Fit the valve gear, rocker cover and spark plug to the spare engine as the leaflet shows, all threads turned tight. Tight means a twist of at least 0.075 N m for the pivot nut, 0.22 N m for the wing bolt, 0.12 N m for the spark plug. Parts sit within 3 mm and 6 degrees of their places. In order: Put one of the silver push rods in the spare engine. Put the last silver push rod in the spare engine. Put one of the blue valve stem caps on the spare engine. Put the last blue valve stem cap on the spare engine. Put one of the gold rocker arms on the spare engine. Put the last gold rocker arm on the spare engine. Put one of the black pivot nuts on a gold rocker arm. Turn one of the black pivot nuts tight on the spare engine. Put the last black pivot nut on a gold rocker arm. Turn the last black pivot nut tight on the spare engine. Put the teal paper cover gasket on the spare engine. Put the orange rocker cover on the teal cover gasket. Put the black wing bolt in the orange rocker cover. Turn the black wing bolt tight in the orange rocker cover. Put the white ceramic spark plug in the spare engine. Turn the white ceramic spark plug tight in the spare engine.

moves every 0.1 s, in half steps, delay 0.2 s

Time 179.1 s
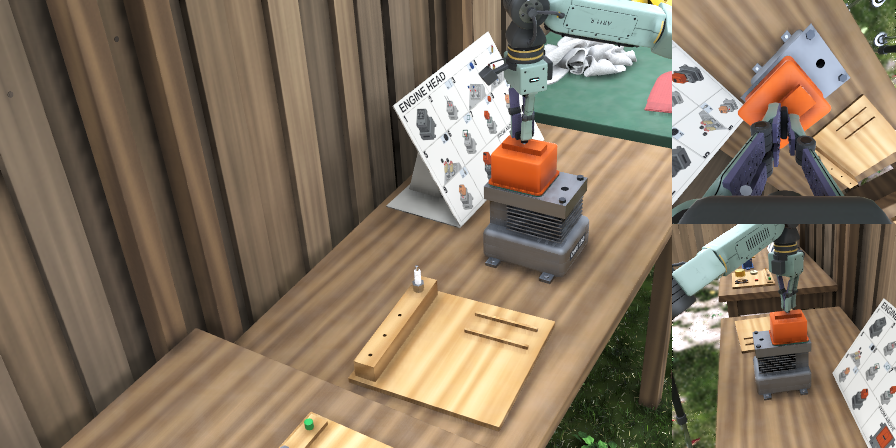C534 R562702610500600500516500401007e647671607

R500500500500604500500
R500500500500610500500e506474485
R500500500500608500500e500492496
R500500500500610500500e498498499
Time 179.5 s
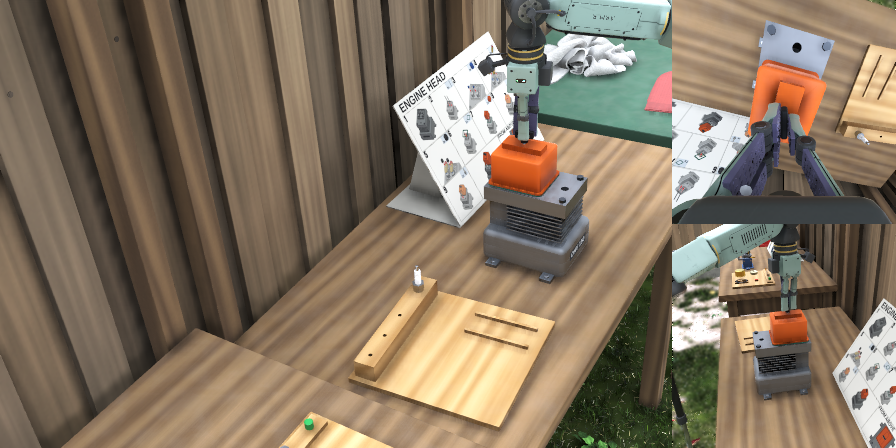C534 R562702610500600500456500410007e649664603

R500500500500610500500e497504503
R500500500500612500500e498498499
R500500500500612500500e497502501
R500500500500610500500e500500500
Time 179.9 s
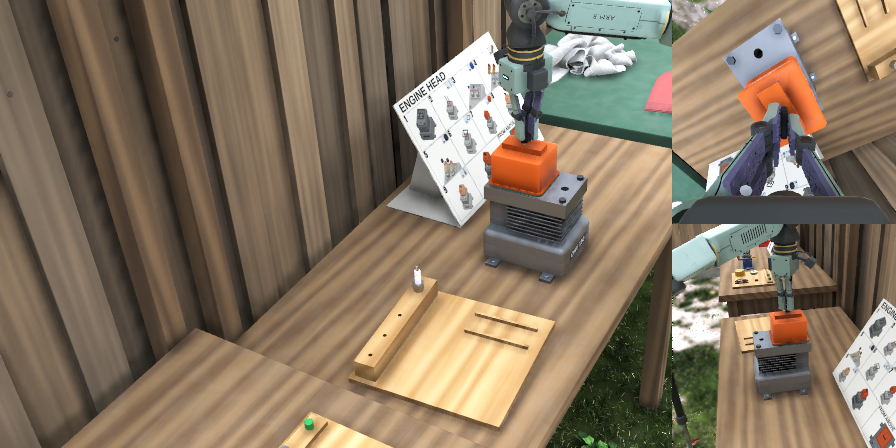C534 R562702611500600500405500468007e649663603

R500500500500610500500e497500501
R500500500500610500500e499502502
R499500502500610500500e501494496
R499500502500612500500e503478486
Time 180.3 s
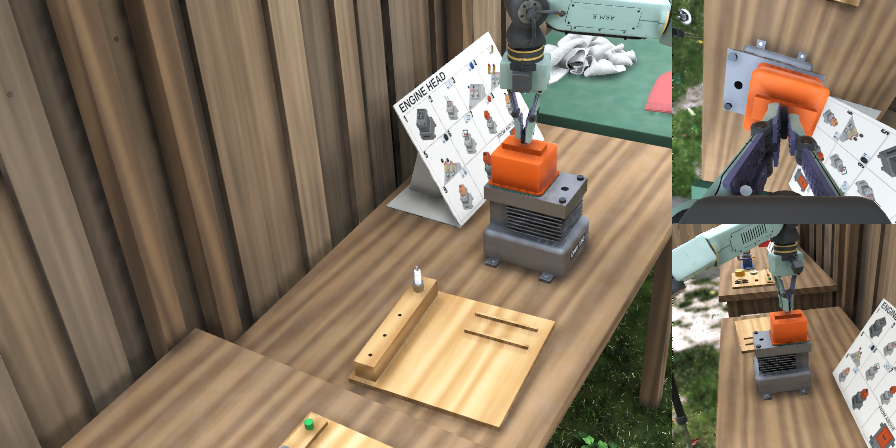C534 R562702610500600500410500544007e649663603

R499500502500600500500e503488493
R499500502500576500500e501496498
R499500502500550500500
R499500502500522500500
